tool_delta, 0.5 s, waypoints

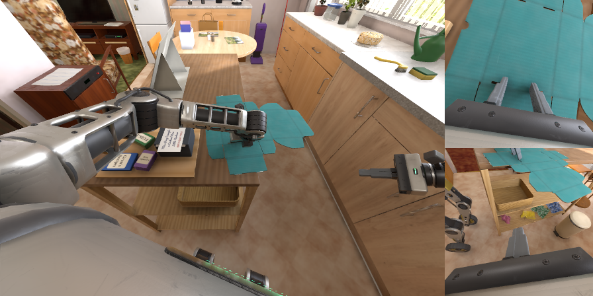R 481 443 256, -71 60 38, 24 -30 92, 0. L 76 449 416, -6 86 51, 99 0 13, 46. Base. Head 19 50. Camera 1305, 0 77 64, 100 0 0

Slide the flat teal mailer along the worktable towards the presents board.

R500500500500500500501 L444479471494498511494 B500500500 E500500
